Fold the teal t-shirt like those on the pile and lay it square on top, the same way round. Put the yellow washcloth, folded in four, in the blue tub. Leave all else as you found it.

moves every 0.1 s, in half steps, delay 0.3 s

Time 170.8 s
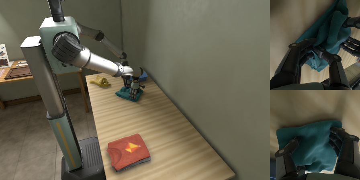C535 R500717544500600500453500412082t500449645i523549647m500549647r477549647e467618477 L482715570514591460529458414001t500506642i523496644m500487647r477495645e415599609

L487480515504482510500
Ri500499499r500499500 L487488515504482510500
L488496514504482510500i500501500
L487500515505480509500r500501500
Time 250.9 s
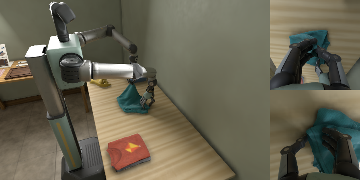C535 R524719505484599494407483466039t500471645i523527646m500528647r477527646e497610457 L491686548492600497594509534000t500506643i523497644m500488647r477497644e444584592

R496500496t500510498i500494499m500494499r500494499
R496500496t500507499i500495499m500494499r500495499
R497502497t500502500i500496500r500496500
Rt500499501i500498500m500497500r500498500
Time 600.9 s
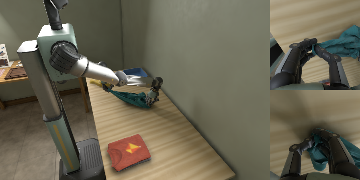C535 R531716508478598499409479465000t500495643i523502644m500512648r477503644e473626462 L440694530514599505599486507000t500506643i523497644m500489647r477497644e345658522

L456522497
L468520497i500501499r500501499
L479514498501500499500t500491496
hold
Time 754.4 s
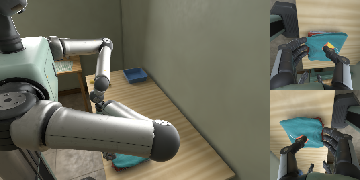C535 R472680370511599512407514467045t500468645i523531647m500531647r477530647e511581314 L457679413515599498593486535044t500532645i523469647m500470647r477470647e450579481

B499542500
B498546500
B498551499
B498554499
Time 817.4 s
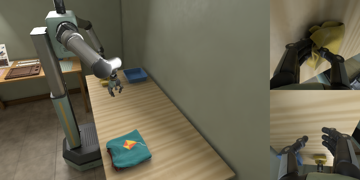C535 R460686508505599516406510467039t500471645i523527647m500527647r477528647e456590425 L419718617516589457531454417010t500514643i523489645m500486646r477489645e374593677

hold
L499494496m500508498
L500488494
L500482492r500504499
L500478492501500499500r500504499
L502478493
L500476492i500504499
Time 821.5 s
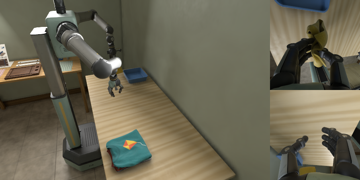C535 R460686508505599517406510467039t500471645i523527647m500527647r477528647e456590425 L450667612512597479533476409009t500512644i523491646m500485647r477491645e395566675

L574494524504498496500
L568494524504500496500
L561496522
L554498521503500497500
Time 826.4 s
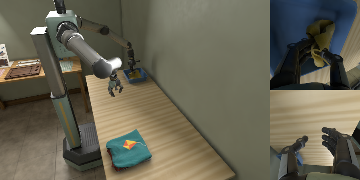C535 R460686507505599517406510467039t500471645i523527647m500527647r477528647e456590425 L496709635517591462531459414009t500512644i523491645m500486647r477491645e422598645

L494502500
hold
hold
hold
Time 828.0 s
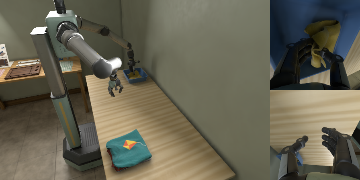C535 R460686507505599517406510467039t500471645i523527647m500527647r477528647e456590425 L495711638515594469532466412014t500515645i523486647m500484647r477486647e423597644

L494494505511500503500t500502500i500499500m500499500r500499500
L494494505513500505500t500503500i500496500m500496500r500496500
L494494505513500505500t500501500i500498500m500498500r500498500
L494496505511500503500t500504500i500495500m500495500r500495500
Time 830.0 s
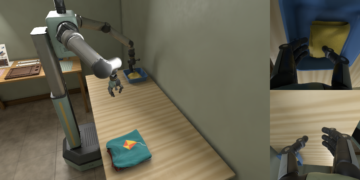C535 R460686507505599517406510467039t500471645i523527647m500527647r477528647e456590425 L493706644506600493535491407040t500530645i523472647m500472647r477472647e427589643

L491474505497498497500t500504500i500497500m500497500r500497500
L491472505496500498500t500501500i500499500m500499500r500499500
L491470508496500498500t500504500i500496500m500496500r500496500
L490470507497500497500t500501500i500499500m500499500r500499500
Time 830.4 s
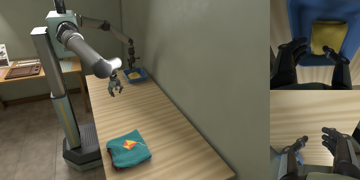C535 R460686507505599517406510467039t500471645i523527647m500527647r477528647e456590425 L492701645507599492534490407044t500532645i523470647m500470647r477470647e425585648

L491468505497500497500t500504500i500496500m500496500r500496500
L493468504t500504500
L494478503m500497500
L497490500499500499500
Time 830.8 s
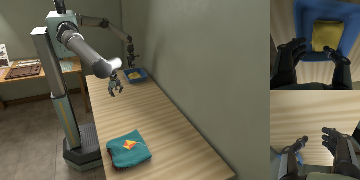C535 R460686508505599517406510467039t500471645i523527647m500527647r477528647e456590425 L491695646509599490534487407049t500534645i523467647m500468647r477467647e421580653

hold
L497500500
hold
hold
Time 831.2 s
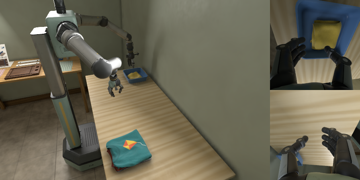C535 R460686507505599517406510467039t500471645i523527647m500527647r477528647e456590425 L490692647510599489534486407054t500537645i523465647m500465647r477465647e420578655

L490496507t500502500i500498500m500498500r500498500
L484494515499500499500t500501500
L478492523497500497500t500504500i500495500m500495500r500495500
L473492527497500497500t500501500i500499500m500499500r500499500
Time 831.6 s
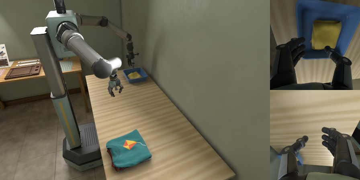C535 R460686507505599517406510467039t500471645i523527647m500527647r477528647e456590425 L490692647509599489534486407055t500537645i523465647m500465647r477465647e420578656

L469490531497498497500t500504500i500496500m500496500r500496500
L469490531496498496500t500502500i500499500m500499500r500499500
L469490531496500496500t500505500i500496500m500496500r500495500
L469490531497500497500t500502500i500499500m500499500r500499500
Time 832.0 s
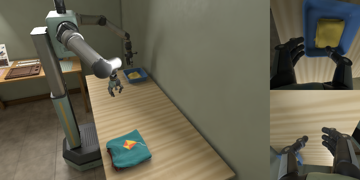C535 R460686508505599517406510467039t500471645i523527647m500527647r477528647e456590425 L485691653511598487534484407060t500540645i523462647m500462647r477462647e414576662

L469490531497500497500t500504500i500496500m500496500r500496500
L471492530496500496500t500502500i500498500m500498500r500499500
L472492526t500505500i500495500m500495500r500495500
L475490523497500497500t500502500i500498500m500498500r500498500
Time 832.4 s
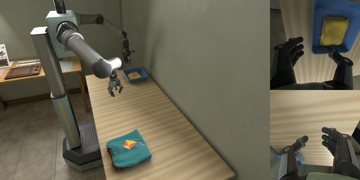C535 R460686508505599517406510467039t500471645i523527647m500527647r477528647e456590425 L479689660514598485534481408066t500543645i523459647m500459647r477459647e406575668

L481492518t500505500i500496500m500496500r500496500
L485494514499498499500t500507500i500494500m500493500r500494500
Lt500510500i500490500m500490500r500490500
L496498501
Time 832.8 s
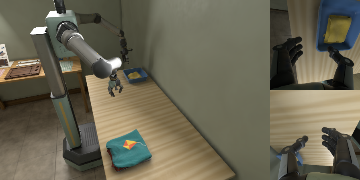C535 R460686508505599516406510467039t500471645i523527647m500527647r477528647e456590425 L474687665516597483533478408073t500546645i523455647m500455647r477455647e400574672

hold
hold
L524490464499502501500t500501500i500500499m500500499r500500499
L552484430496502504500
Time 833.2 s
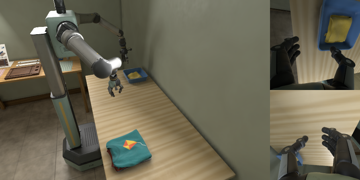C535 R460686508505599516406510467039t500471645i523527647m500527647r477528647e456590425 L473687666517597482534478409091t500555645i523446647m500446647r477446647e399573672

L563482418494502505500t500505500i500496500m500496500r500496500
L555488421494504508500t500502499i500499500m500499500r500498500
L548490431493504507500t500504499i500496500m500496500r500496500
L539494442494502505500t500501500i500499500m500499500r500499500
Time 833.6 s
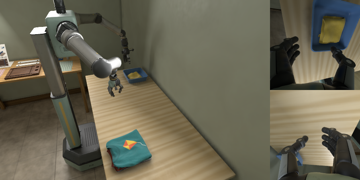C535 R460686508505599516406510467039t500471645i523527647m500527647r477528647e456590425 L482685654514597480534476409093t500556645i523445647m500445646r477446646e408574667

L529496454494502505500t500504500i500495500m500495500r500496500
L523498463494502505500t500507500i500493500m500493500r500493500
L515506472496502504500t500510500i500490500m500490500r500490500
L509514478t500508501i500490500m500490500r500489500
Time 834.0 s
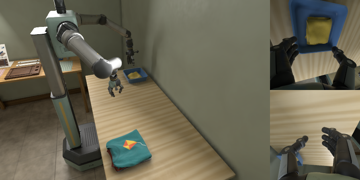C535 R460686507505599517406510467039t500471645i523527647m500527647r477528647e456590425 L491684641509596475533473409099t500559645i523442647m500442647r477442647e419575657

L505524482t500507501m500493500r500493500
L503532486t500505500
L500536489i500499500
L500534492
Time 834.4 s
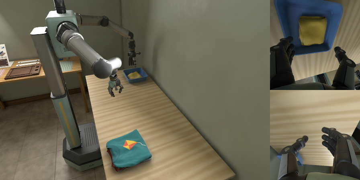C535 R460686507505599517406510467039t500471645i523527647m500527647r477528647e456590425 L494687636506596473533472410121t500569645i523430647m500430647r477430647e423578652

L497530494
L497528497
L499526499
L499526499
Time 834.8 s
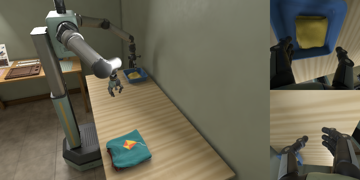C535 R460686507505599517406510467039t500471645i523527647m500527647r477528647e456590425 L495695634506596473533472410125t500572645i523429647m500429647r477429647e425584648

L497524500
L496524498
L497524500
L497522500
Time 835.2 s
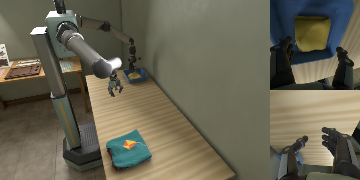C535 R460686507505599517406510467039t500471645i523527647m500527647r477528647e456590425 L495701634506596473533472410125t500573645i523429647m500429647r477429647e427588644

L497512500
hold
hold
hold
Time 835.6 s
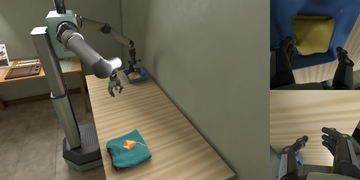C535 R460686507505599517406510467039t500471645i523527647m500527647r477528647e456590425 L495705634506596473533472410125t500573645i523429647m500429647r477429647e427592641

hold
L496500498
L494504500502498496500
L493506501503496492500
L491508502505496487500
L492508500505496487500
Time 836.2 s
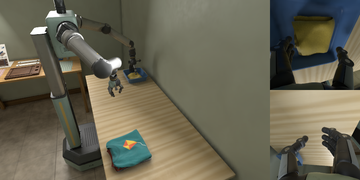C535 R460686507505599517406510467039t500471645i523527647m500527647r477528647e456590425 L495706634507596473533472410125t500573645i523429647m500429647r477429647e427592642

L493508498503496489500
L496506498503496489500
L496506498
L497506497
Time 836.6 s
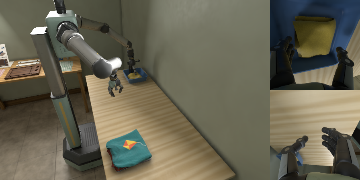C535 R460686508505599517406510467039t500471645i523527647m500527647r477528647e456590425 L494708634515596477533473410125t500573645i523429647m500429647r477429647e421592649

L499506496
L497508494
L497508494
L499506493
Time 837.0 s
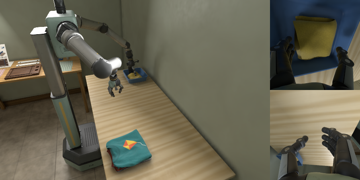C535 R460686507505599517406510467039t500471645i523527647m500527647r477528647e456590425 L494710633519596478533472410125t500573645i523429647m500429647r477429647e420593650

hold
hold
hold
hold
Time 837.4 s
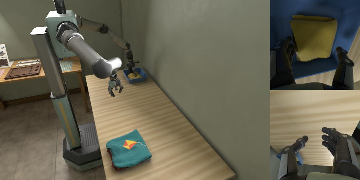C535 R460686507505599517406510467039t500471645i523527647m500527647r477528647e456590425 L494711632519596478533472410125t500573645i523429647m500429647r477429647e421594649

L497500500
L499502499
L499502499
L497502500
hold
L497500500
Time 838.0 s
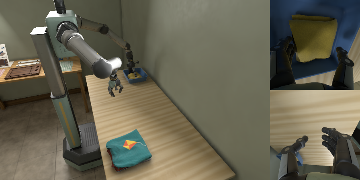C535 R460686507505599517406510467039t500471645i523527647m500527647r477528647e456590425 L495712632519596478533472410125t500573645i523429647m500429647r477429647e421595648

hold
hold
hold
hold
L500500500
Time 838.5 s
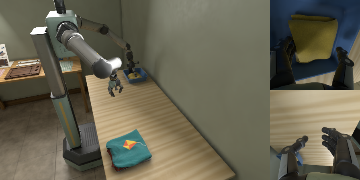C535 R460686507505599517406510467039t500471645i523527647m500527647r477528647e456590425 L495713632519596478533472410125t500573645i523429647m500429647r477429647e421595648

L500502500
hold
L497500500
hold
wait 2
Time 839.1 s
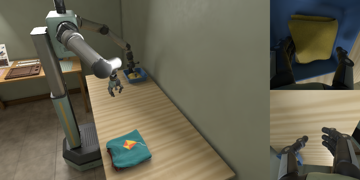C535 R460686507505599517406510467039t500471645i523527647m500527647r477528647e456590425 L495713632519596478533473410125t500573645i523429647m500429647r477429647e421595647

L496500501
L494500500
L490500498
L486500497
L486500497
L486500497
L485502495
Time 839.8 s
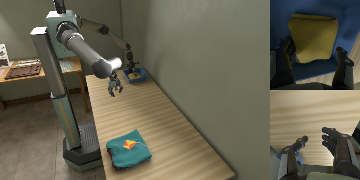C535 R460686507505599517406510467039t500471645i523527647m500527647r477528647e456590425 L494713632519596478533473410125t500573645i523429647m500429647r477429647e421595648

L485500495
L483500497
L483502497
L485502495
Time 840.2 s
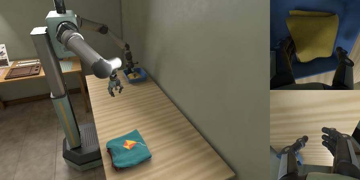C535 R460686507505598517406510467039t500471645i523527647m500527647r477528647e456590425 L491713631519596478533473410125t500573645i523429647m500429647r477429647e419595650

L485500495
L486500497
L490502498
L493502498
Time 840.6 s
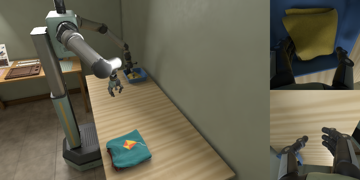C535 R460686507505599517406510467039t500471645i523527647m500527647r477528647e456590425 L489713630519596478533473410125t500573645i523429647m500429647r477429647e417594653

hold
hold
hold
L496500501500500500500
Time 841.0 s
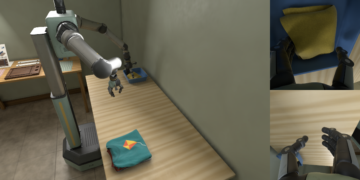C535 R460686507505599517406510467039t500471645i523527647m500527647r477528647e456590425 L487713630519596478533473410125t500573645i523429647m500429647r477429647e417594653

L496498504
L496494504501500501500r500499500
L497490506
L498488504501500501500
L498486504
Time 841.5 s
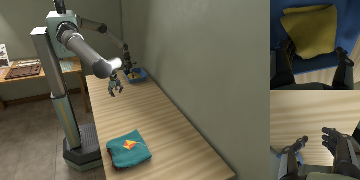C535 R460686507505599517406510467039t500471645i523527647m500527647r477528647e456590425 L487713630518596479533474409125t500572645i523429647m500429647r477430647e417593653

L500480503501500501500
L500476503503500503500
L501470501r500501500
L501466501503500503500
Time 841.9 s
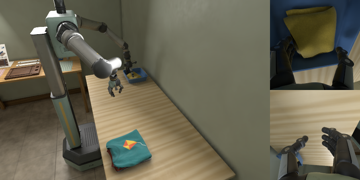C535 R460686508505599517406510467039t500471645i523527647m500527647r477528647e456590425 L487710631517597480533476409125t500573645i523429647m500429647r477429647e417591654

L501464504
L501466504501500501500
L498468507
L498468510501502501500
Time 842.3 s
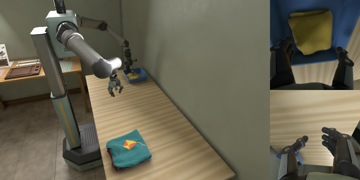C535 R460686507505599517406510467039t500471645i523527647m500527647r477528647e456590425 L488703632515597482534478409125t500573645i523429647m500429647r477430647e418587655

L494470517
L491470522501500501500
L488470525
L486470529
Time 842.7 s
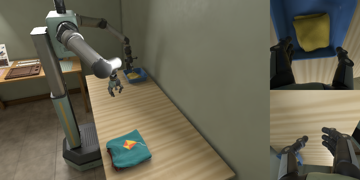C535 R460686507505599517406510467039t500471645i523527647m500527647r477528647e456590425 L488697634514598483534479408125t500573645i523429647m500429647r477430647e417582658

L485472533
L486474532501500501500
L491482519
hold
